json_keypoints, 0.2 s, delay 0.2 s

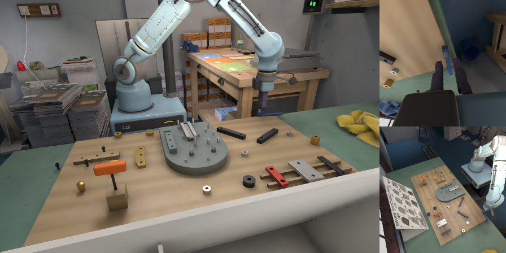R 356 469 66, 0 0 -100, -99 15 0, 19. Camera 1021 46 349, -88 19 -44, 23 97 -4
{"arm": {"points": [355.5, 469.2, 186.3, 375.1, 466.4, 66.3, 336.8, 472.3, 66.2]}}

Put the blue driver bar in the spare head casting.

{"arm": {"points": [356.9, 468.8, 156.4, 375.5, 465.8, 36.3, 337.2, 471.7, 36.5]}}
